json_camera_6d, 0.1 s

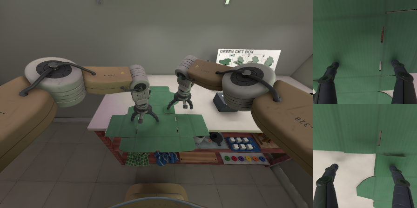R 146 23 660, 4 57 82, -100 1 4, 126, tips 0 -74 146, 0 71 148. L -66 92 609, 0 60 80, -100 -1 2, 126, tips 0 74 146, 0 -73 147. Base. Head 0 45. Camera 1313, 0 -70 -71
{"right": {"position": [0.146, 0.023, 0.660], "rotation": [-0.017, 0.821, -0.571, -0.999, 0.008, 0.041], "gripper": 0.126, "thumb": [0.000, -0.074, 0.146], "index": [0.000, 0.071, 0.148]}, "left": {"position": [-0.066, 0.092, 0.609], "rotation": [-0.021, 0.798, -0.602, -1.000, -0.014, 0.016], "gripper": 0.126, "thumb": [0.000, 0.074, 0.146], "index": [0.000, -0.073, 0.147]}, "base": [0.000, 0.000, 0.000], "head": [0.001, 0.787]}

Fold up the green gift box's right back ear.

{"right": {"position": [0.141, 0.016, 0.650], "rotation": [-0.010, 0.820, -0.572, -1.000, 0.008, 0.029], "gripper": 0.126, "thumb": [0.000, -0.075, 0.146], "index": [0.000, 0.072, 0.147]}, "left": {"position": [-0.067, 0.100, 0.615], "rotation": [-0.028, 0.797, -0.604, -1.000, -0.026, 0.013], "gripper": 0.116, "thumb": [0.000, 0.068, 0.148], "index": [0.000, -0.071, 0.148]}, "base": [0.000, 0.000, 0.000], "head": [0.002, 0.787]}
